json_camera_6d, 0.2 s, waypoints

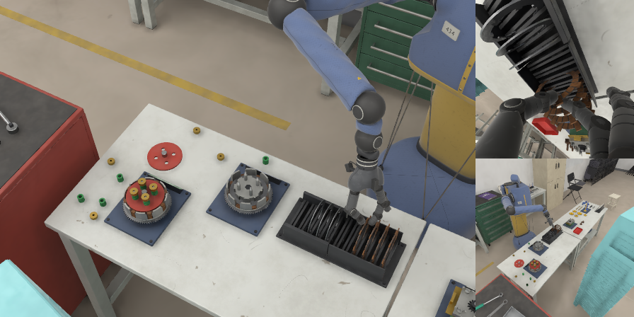R 370 179 1899, 3 89 45, 89 -23 40, 46, tips 0 -5 173, 15 103 172, -15 22 178. Base. Camera 1749, -3 -62 -79
{"arm": {"position": [0.370, 0.179, 1.899], "rotation": [-0.461, -0.391, 0.796, 0.887, -0.232, 0.400], "gripper": 0.046, "thumb": [0.000, -0.005, 0.173], "index": [0.015, 0.103, 0.172], "middle": [-0.015, 0.022, 0.178]}, "base": [0.000, 0.000, 0.000]}

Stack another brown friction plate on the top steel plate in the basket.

{"arm": {"position": [0.370, 0.180, 1.900], "rotation": [-0.463, -0.389, 0.797, 0.886, -0.227, 0.404], "gripper": 0.046, "thumb": [0.000, -0.005, 0.173], "index": [0.015, 0.103, 0.172], "middle": [-0.015, 0.022, 0.178]}, "base": [0.000, 0.000, 0.000]}
